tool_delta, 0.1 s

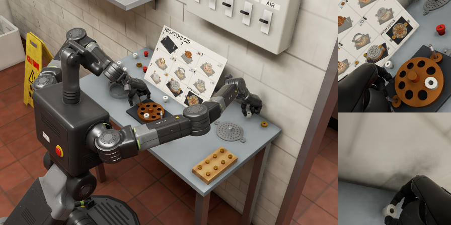R 374 1208 1336, 0 100 -1, 95 0 31, 10, tips 15 27 124, 16 61 125, 7 44 71, -10 40 63, -21 39 57. L -138 1174 1384, 0 100 0, -88 0 -47, 46, tips 15 -5 125, 15 -88 125, 6 -44 74, -10 -41 64, -22 -40 58. Base. Camera 1245, 0 67 74, 100 0 0

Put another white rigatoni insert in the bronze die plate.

R502496478500500500490t502517495i502485495m500500498r500500497l500501498 L457501498500500494501t499500500i500500500m500500499r500500501l500500500 B500500500
